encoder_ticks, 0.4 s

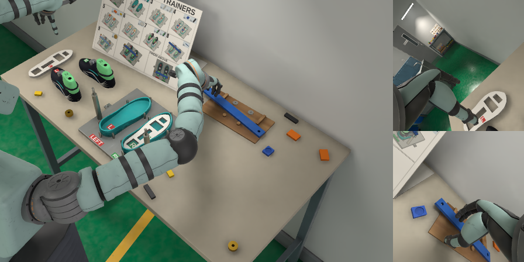R joints 95 65 -79 72 89 -74 77, 704 -343 72, 0 0 -100, 93 -36 0, 44, tips 13 11 105, 18 67 105, 3 67 105. L joints 123 43 -113 50 126 -109 134, 693 282 163, 0 0 -100, -29 -96 0, 76, tips 13 6 104, 18 -81 107, 3 -85 106. Torso joints 166. Base. Camera -292 -764 1195, 58 27 -77, 43 -90 1
3129,2788,1151,2863,3056,1209,2929,44,13,11,105,18,67,105,3,67,105,3442,2535,761,2615,3485,809,3575,76,13,6,104,18,-81,107,3,-85,106,166,0,0,2048

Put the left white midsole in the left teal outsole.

3129,2788,1151,2863,3056,1209,2929,44,13,11,105,18,67,105,3,67,105,3425,2534,760,2628,3469,831,3583,76,13,6,104,18,-84,105,3,-85,106,166,0,0,2048
